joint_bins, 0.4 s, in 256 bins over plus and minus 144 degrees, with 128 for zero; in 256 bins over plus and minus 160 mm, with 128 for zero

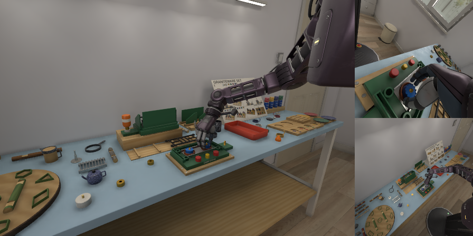R joints 19 59 -39 83 100 -59 -81, 397 -287 47, 0 0 -100, 21 98 0, 36, tips 12 14 105, 20 64 105, 5 63 105, -8 34 55, -18 33 49. Torso joints 753. Base. Camera 144 316 355, 52 -80 -29, -84 -55 -1

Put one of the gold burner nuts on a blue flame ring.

132 126 127 132 124 127 137 115 128 128 128 128 128 128 128 128 128 128 128 128 128 128 128 128 128 128 128
